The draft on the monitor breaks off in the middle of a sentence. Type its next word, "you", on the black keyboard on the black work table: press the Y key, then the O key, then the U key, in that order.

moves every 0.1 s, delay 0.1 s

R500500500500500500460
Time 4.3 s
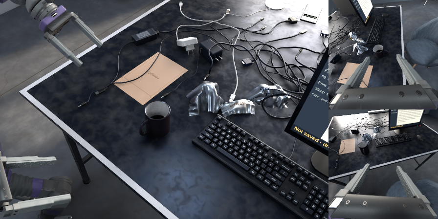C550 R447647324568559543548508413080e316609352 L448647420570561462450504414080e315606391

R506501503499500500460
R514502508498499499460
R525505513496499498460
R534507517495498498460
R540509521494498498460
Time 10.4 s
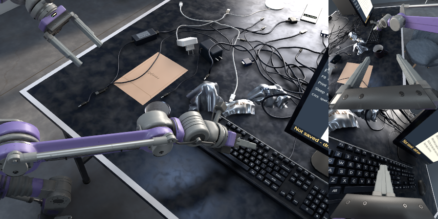C550 R566705381578560518558443441000e418647343 L448647419570561462450504414080e315606391

R500511500
hold
R500495500
R500485499
R497473499
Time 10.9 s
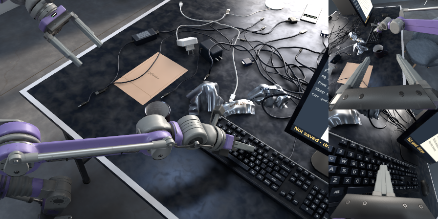C550 R565706381578560518558443441000e418647343 L448647420570561462450504414080e315606391

R493465498500500500540
R487459497500500500540
R480456495500500500540
R474458494500500500540
R471462494500500500540
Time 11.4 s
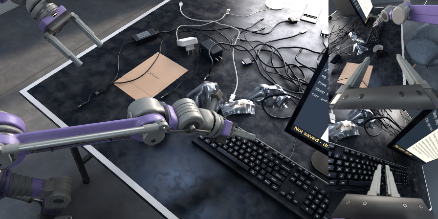C550 R559686379578560518558443441025e409632340 L448647420570561462450504414080e315606391

R473470494500500500540
R478478495500500500533
R486487497
R493493498
hold
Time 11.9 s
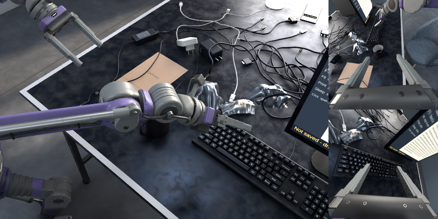C550 R547673377578560518558443441080e399621337 L448647420570561462450504414080e315606391

hold
R500500500
hold
hold
hold
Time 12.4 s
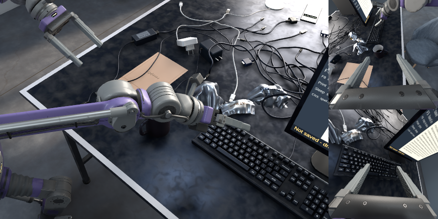C550 R547673377578560518558443441080e399621337 L448647420570561462450504414080e315606391

hold
hold
hold
hold
hold
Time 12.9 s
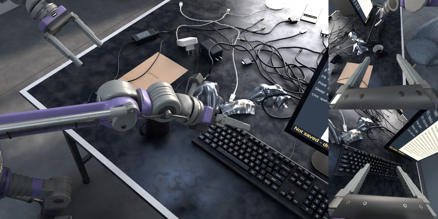C550 R547673377578560518558443441080e399621337 L448647420570561462450504414080e315606391

done
